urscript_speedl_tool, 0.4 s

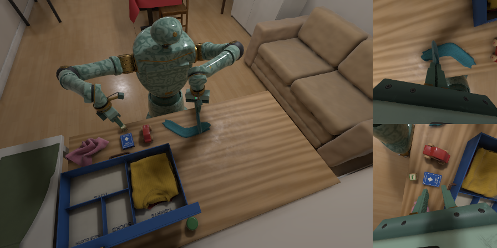R -313 707 463, 17 99 2, 73 -11 -68, 33. L 87 693 541, 11 99 -8, -98 13 17, 3. Base. Camera 1677, 3 84 54, 100 -4 0

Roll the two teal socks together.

speedl(in_tool([0.000, 0.000, 0.000, 0.00, 0.00, 0.00]), a=5) # right
rq_move(179) # right
speedl(in_tool([0.007, 0.027, 0.013, 0.00, -0.01, 0.00]), a=5) # left
rq_move(246) # left
set_base([0.000, 0.000, 0.000])
